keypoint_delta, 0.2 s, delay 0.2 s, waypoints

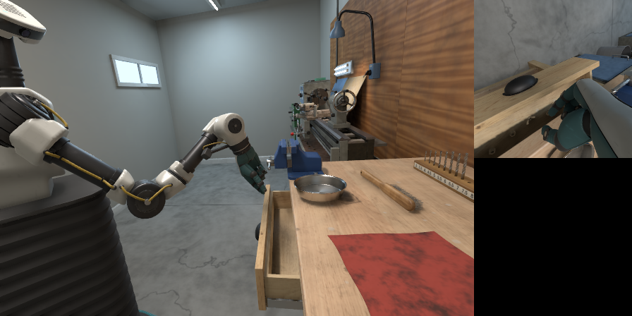R 50 294 670, 52 72 -46, -7 57 82, 8, tips 15 30 124, 16 62 125, 6 43 74, -10 40 66, -21 39 59. Camera 1203, -3 26 96, 99 10 0

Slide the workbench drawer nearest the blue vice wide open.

R515501484482532531485516522t500508498i501492498m500500498r500500498l501500499
